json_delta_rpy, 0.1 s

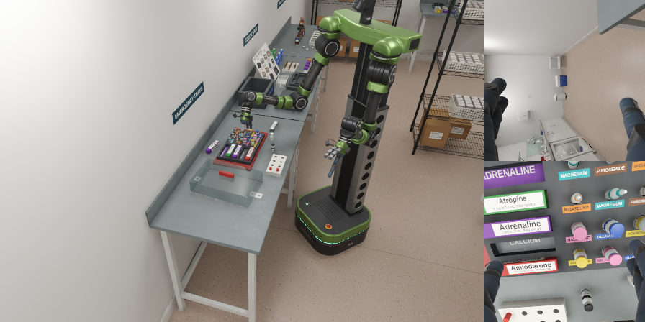R 619 -267 131, 1 1 -100, -72 -69 -1, 126, tips 0 -80 142, 12 79 144, -12 80 143. L 528 430 318, 86 40 -33, -31 -11 -94, 126, tips 0 75 145, 12 -74 147, -12 -74 147. Base. Camera 1481 1421 1364, -35 -71 -61, -89 45 -2

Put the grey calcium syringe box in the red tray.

{"right": {"position": {"x": -21.8, "y": -10.4, "z": 1.3}, "rotation": {"roll": 0.1, "pitch": 0.1, "yaw": -0.2}}}
